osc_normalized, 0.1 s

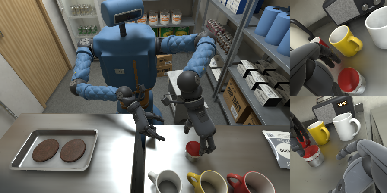R 649 210 47, 3 82 -57, 99 -9 -6, 53, tips 17 -1 124, 28 93 125, 6 44 75, -13 40 66. L 725 330 96, 0 0 -100, -87 -50 0, 75, tips 17 -1 124, 28 -92 125, 6 -93 125, -13 -40 67. Camera 1009 182 600, -71 -6 -70, -4 100 -5

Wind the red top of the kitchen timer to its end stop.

[0.000, 0.000, 0.000, 0.000, 0.000, 0.000, -0.10, 0.000, 0.000, 0.000, 0.000, 0.000, 0.000, 0.000, 0.000, 0.000, 0.000, 0.000, 0.000, 0.014, 0.003, -0.013, 0.000, 0.000, 0.000, -0.47, -0.001, -0.023, 0.001, 0.002, 0.014, 0.000, 0.000, 0.017, 0.001, 0.000, 0.000, -0.007]
